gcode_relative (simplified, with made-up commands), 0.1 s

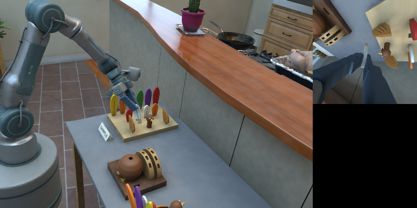R 476 -294 177, 4 -66 -75, 96 23 -15, 7. Base. Camera -542 -868 912, 78 36 -52, 47 -88 9

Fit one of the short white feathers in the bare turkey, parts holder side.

G91 G1 X-9.6 Y-4.8 Z0.6 A-1.6 B-0.5 C-3.4 S0.0
